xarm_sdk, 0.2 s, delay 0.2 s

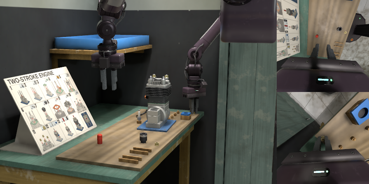R 344 -498 27, -1 0 -100, 65 76 0, 12. L 521 117 233, 1 -11 -99, -100 -5 0, 26. Base. Camera -92 1473 475, 34 -92 -17, -94 -35 0
right.set_servo_cartesian([344.2, -497.7, 26.9, -179.9, -0.3, 139.3])
right.set_gripper_position(93)
left.set_servo_cartesian([521.3, 117.4, 233.4, 180.0, -6.2, -86.9])
left.set_gripper_position(203)
base.move(0.0, 0.0, 0.0)

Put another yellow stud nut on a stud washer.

right.set_servo_cartesian([344.2, -495.8, 46.6, -180.3, -0.1, 139.8])
right.set_gripper_position(1)
left.set_servo_cartesian([521.3, 117.5, 233.4, 180.0, -6.2, -86.9])
base.move(0.0, -0.2, 0.0)
